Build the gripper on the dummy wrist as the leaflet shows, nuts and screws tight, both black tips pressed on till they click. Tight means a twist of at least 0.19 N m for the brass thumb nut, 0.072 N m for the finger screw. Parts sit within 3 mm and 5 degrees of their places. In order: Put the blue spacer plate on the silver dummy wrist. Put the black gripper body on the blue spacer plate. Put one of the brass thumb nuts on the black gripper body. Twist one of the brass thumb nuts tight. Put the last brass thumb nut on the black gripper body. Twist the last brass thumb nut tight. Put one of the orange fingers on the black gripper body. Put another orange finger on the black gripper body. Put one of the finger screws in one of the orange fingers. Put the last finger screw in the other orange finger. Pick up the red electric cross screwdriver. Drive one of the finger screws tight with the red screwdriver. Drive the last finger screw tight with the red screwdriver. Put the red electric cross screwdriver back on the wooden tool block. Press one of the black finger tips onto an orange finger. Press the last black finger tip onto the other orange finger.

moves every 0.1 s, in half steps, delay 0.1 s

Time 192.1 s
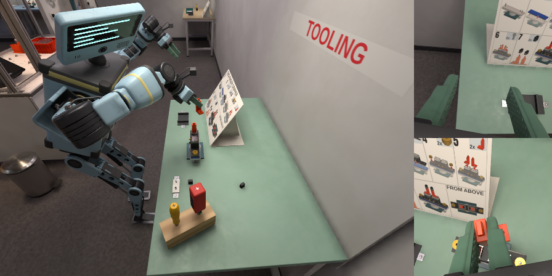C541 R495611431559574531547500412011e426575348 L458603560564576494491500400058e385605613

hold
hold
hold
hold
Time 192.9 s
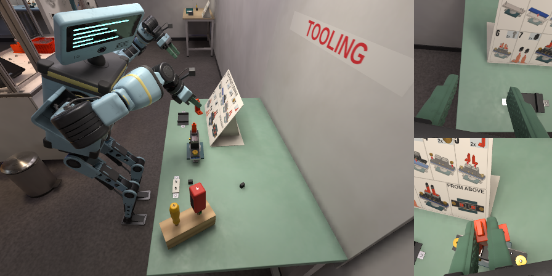C541 R496611431559575531547500412011e425575348 L459604560564577494491500400058e383605613

hold
R490518498500508500500
R482540495500516500500
R473556492500524500500
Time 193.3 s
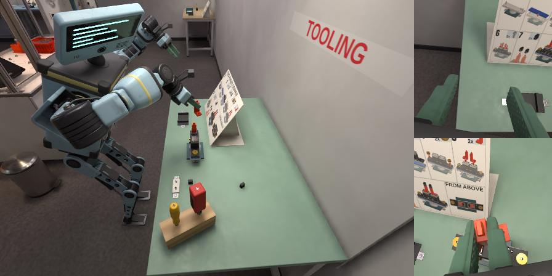C541 R494614430560575529543500410011e425575348 L459604560564577494491500400058e383605613

R469566491500528500500
R466568494500530500500e513502510
R466568497500530500500
R468562498500526500500
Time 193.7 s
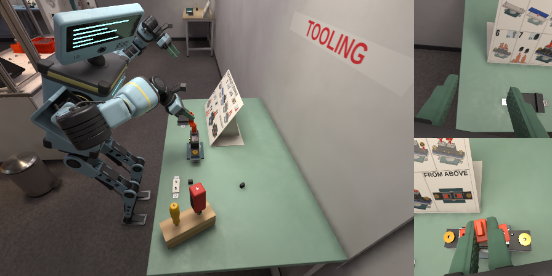C541 R487628429565575516523500403011e426577349 L459604560564577494491500400058e383605613

R470554498500524500500
R476542498500520500500
R483530500500514500500
R490516501
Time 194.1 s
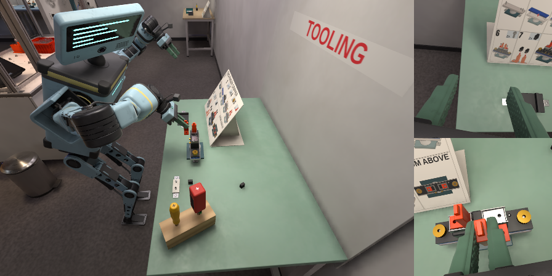C541 R482639428566575504507500400011e431579353 L459604560564577494491500400058e383605613

hold
hold
hold
R518504499501502501500e503498506
R537510498e506502503
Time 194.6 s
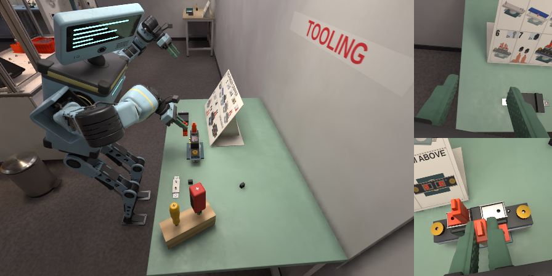C541 R481640428566575503505500400011e433580354 L459604560564577494491500400058e383605613

R545512498501500499500e508508506
R542514498501500499500
R528518498
R516518499501500499500
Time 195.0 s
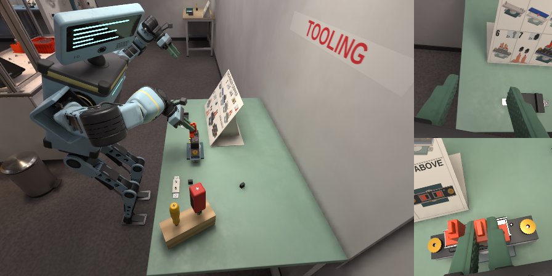C541 R490643428566575504504501400011e434581355 L459604560564577494491500400058e383605613

R506512500
hold
R500502500
hold
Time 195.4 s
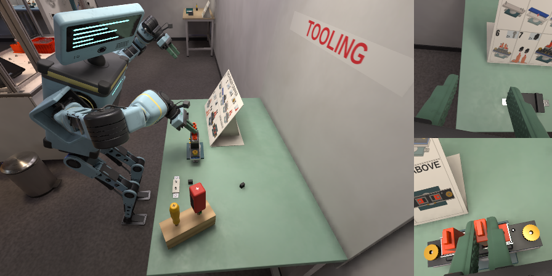C541 R492646428567574504504502400011e435583355 L459604560564577494491500400058e383605613

hold
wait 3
R500504500
R500508500
R499510501
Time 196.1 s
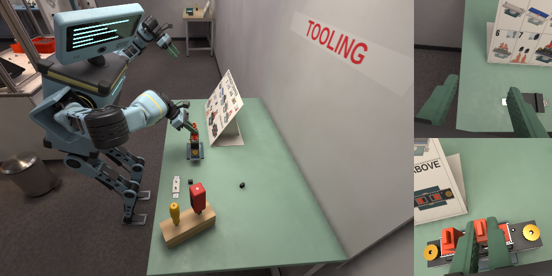C541 R492646428567574504504502400011e435584355 L459604560564577494491500400058e383605613

R499510501
R500512500
R500512500
R500500500
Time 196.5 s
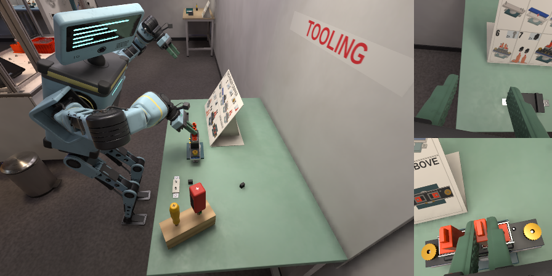C541 R491648428567574504504501400011e436585356 L459603560564577494491500400058e383605613

hold
hold
hold
hold
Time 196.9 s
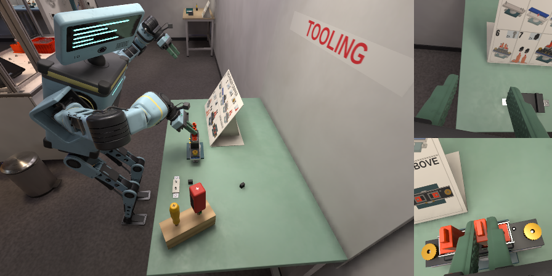C541 R491648428567574504504502400011e436585356 L459604560564577494491500400058e383605613

hold
R501500499500500500510
R501500499500500500506
hold
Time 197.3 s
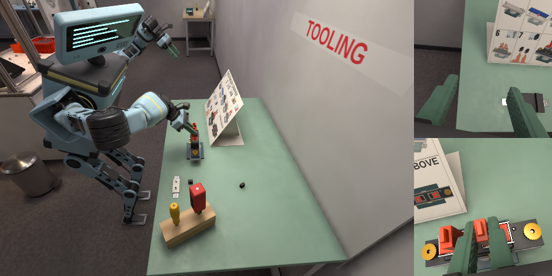C541 R492648428567574504504502400020e436585355 L459604560564577494491500400058e383605613

hold
R500496500
R500472500
R500446500500502500500
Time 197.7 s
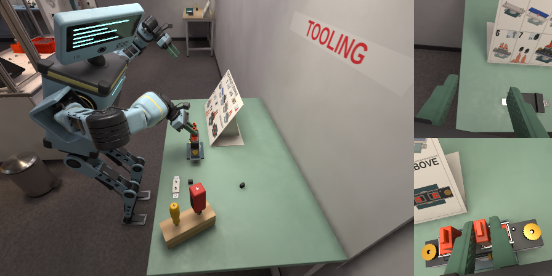C541 R492647428567575504504502400017e436585355 L459604560564577494491500400058e383605613

R497440491501506504500
R495448483500512508500e484468501
R491468473500522514500e489472503
R488488464501528521505e493484501
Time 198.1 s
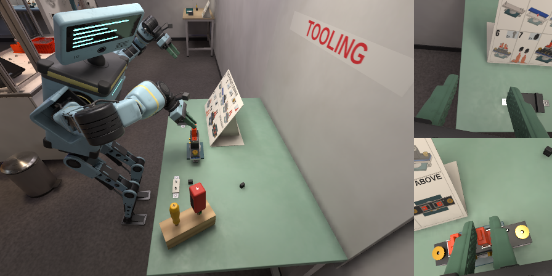C541 R490634425562578498494502400017e432578355 L459603560564577494491500400058e383605613

R487502457502530523500e493494496
R484506454504530521500e492500491
R480514453504532521500e492504489
R480518450505532520500e488508481
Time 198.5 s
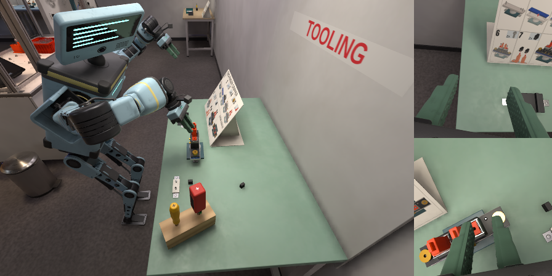C541 R487635416548587489474502403022e431577353 L459604560564577494491500400058e382605613

R477526447508530520500e485514479
R476534446508530520500
R474540444508530520500
R473544446510530519500
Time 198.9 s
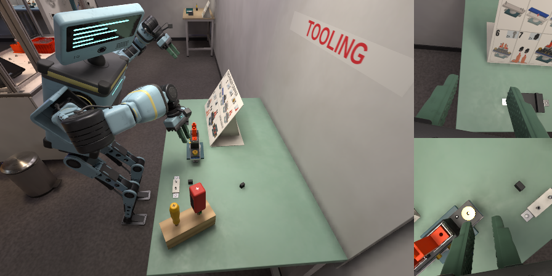C541 R482642405531594485452502412022e427580348 L459604560564577494491500400058e383605613

R471552444511532517500
R470558446512532519500
R470562446514530517500
R468566447515530516500
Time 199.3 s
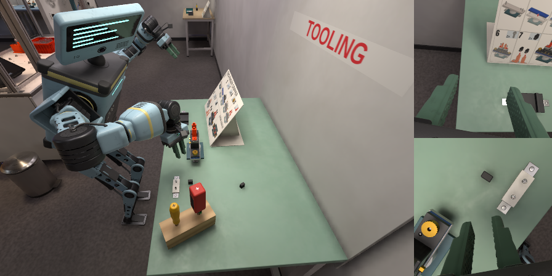C541 R476653393515598488433501426022e422588341 L459603560564577494491500400058e383605613

R470566451514528514500e464534468
R473562457514526512500e468530475
R478548466511522509500e473526481
R485534476507514507500e482518487
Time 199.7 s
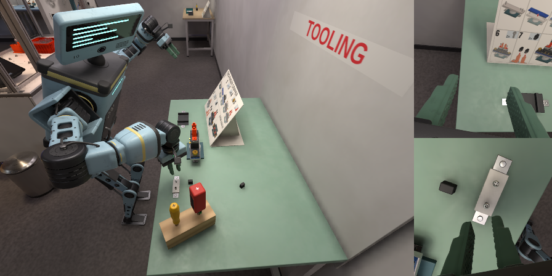C541 R469668382502600498418501443022e413597332 L459604560564577494491500400058e382604613

R493518487504508504500
R496508496
hold
hold
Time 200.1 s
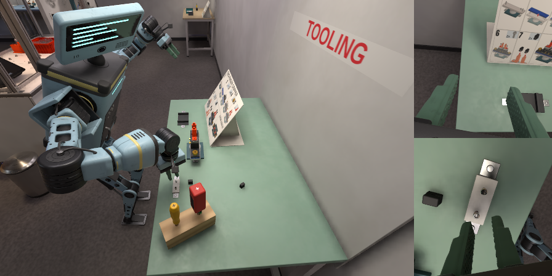C541 R468671380500600500416500446022e412599331 L459604560564577494491500400058e382604613

hold
R507522507
R514542512
R511546509
R504538504
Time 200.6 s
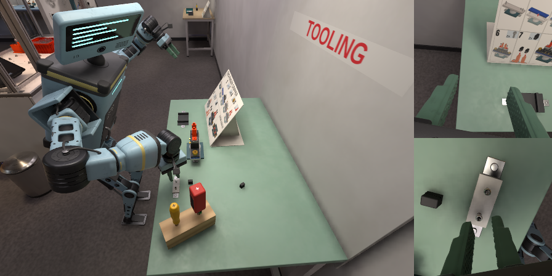C541 R470677381500600500416500446022e415600333 L459604560564577494491500400058e382604613

R499524501
hold
hold
R500498500500500500478
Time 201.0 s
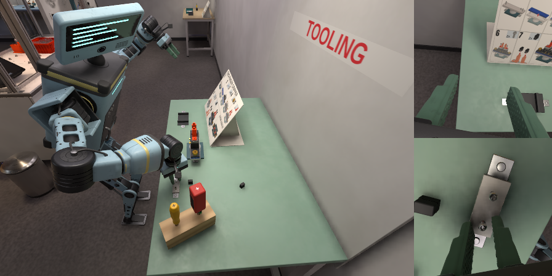C541 R470681382500600500416500446022e416601334 L459603560564577494491500400058e382604613

hold
R500500500
hold
hold
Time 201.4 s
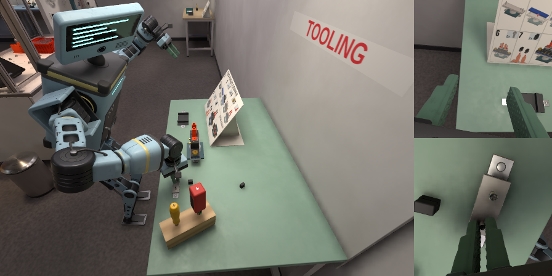C541 R470681382500600500416500446008e416601334 L459604560564577494491500400058e382604613

hold
R503478503
R505452509500502500500
R514434526500510500500e513470510
R522428546500518500500e531462526
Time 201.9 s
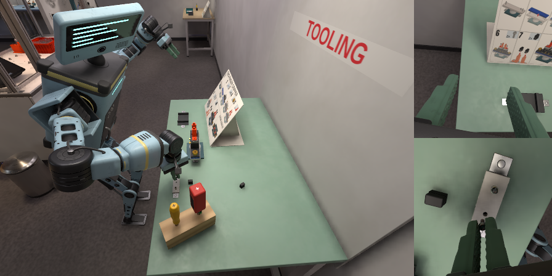C541 R471674383500600500415500448008e416600334 L459604560564577494491500400058e382604613

R530428560500522500500e542456538
R534432567500524500500e547460543 Le504506499
R535432571500524500500
R537436576500524500500
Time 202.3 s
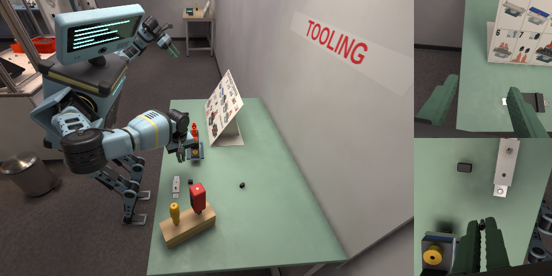C541 R477658397501600500407500463008e424591341 L459603560564577494491500400058e383605612

R535448577501526501500
R540446579501526499500
R535450574500524500500
R531454567500524500500e534468564
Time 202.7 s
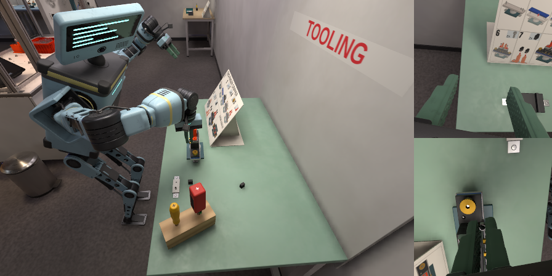C541 R485646413500600500402500482008e435584354 L459604560564577494491500400058e383605613

R526464553500520500500
R519474537501514499500
R510486519501508499500
hold
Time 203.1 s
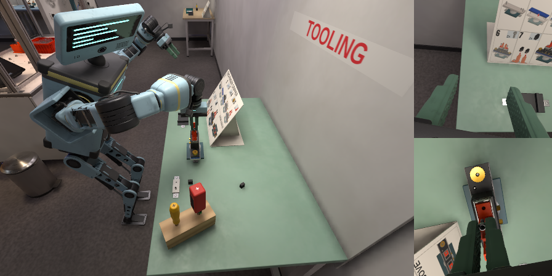C541 R490638424500600500400500495008e440579366 L459604560564577494491500400058e383605613

hold
hold
R497528497
R496552496
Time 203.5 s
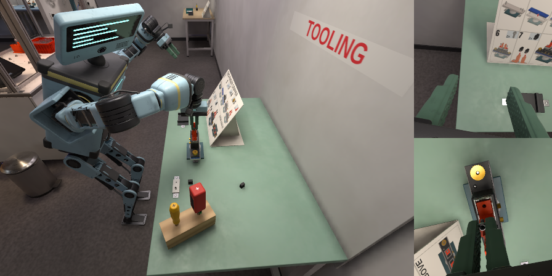C541 R490639424500600500400500495008e441578366 L459603560564577494491500400058e383605613

R497552497503500500500
R497538500
R497524500
R500512500
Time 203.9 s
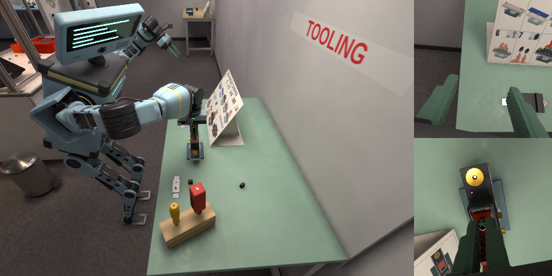C541 R490649423500600501400500496008e442583365 L459604560564577494491500400058e383605613

hold
hold
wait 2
R500502503
R500504503500500503500
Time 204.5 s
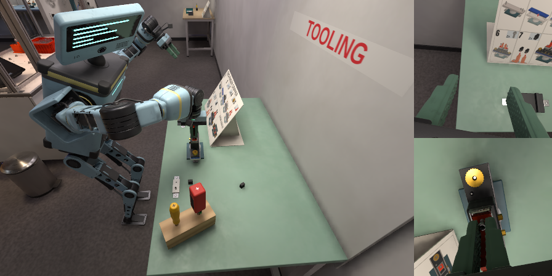C541 R490650423500600501400500496008e442584365 L459604560564577494491500400058e383605613

R500504503
R501504501500500500500
R501504501
R500504500
